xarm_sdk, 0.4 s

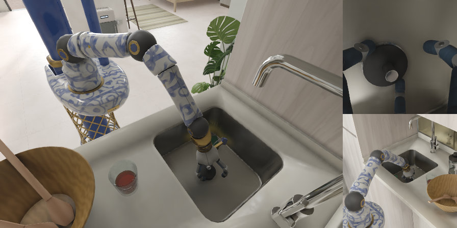R 702 217 27, 39 13 -91, 71 -68 20, 78, tips 0 -47 147, 40 23 147, -42 24 147. Camera 820 -145 710, -51 47 -72, 66 75 3
arm.set_servo_cartesian([702.1, 216.6, 27.0, 167.5, -20.9, 50.6])
arm.set_gripper_position(468)
arm.move_thumb(0.0, -47.4, 146.9)
arm.move_index(39.7, 22.8, 146.8)
arm.move_middle(-41.5, 24.4, 146.7)

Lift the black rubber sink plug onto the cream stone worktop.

arm.set_servo_cartesian([702.4, 216.9, 26.8, 167.6, -21.0, 50.6])
arm.set_gripper_position(339)
arm.move_thumb(0.0, -37.8, 145.3)
arm.move_index(27.5, 15.8, 144.8)
arm.move_middle(-29.7, 17.0, 144.6)
